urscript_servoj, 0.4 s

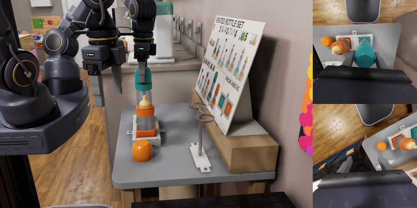R joints -61 -3 -63 121 -26 62 30, 326 -283 233, 0 0 -100, 34 94 0, 78. L joints -8 37 32 103 -37 66 55, 393 25 193, -5 1 -100, 7 100 1, 58. Torso joints 538. Base. Camera 440 -873 432, 0 93 -36, 100 -1 -3
servoj([-1.0622, -0.0507, -1.1024, 2.1051, -0.4475, 1.0866, 0.5244]) # right
rq_move(74) # right
servoj([-0.1361, 0.6482, 0.5629, 1.7945, -0.6431, 1.1563, 0.9638]) # left
rq_move(119) # left
set_torso([0.538])
set_base([0.000, 0.000, 0.0000])

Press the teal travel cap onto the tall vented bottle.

servoj([-1.0619, -0.0494, -1.1030, 2.1051, -0.4465, 1.0856, 0.5236]) # right
servoj([-0.1438, 0.6186, 0.5543, 1.8386, -0.6654, 1.0978, 1.0231]) # left
rq_move(122) # left
set_base([0.000, 0.000, -0.0002])
